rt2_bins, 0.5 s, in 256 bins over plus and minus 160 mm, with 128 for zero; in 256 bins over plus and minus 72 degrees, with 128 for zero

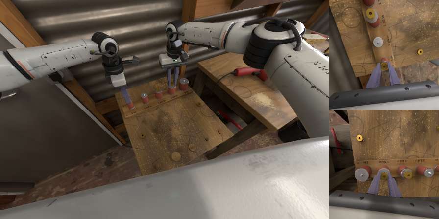R 607 -157 849, 0 0 -100, -8 100 0, 24. L 541 93 849, -1 0 -100, -99 -17 1, 24. Base. Head -12 55. Camera 140 -15 1276, 56 -12 -82, -21 -98 0

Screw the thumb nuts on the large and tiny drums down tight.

0 128 128 128 127 128 24 227 128 127 128 128 128 22 226 128 128 128 128 128
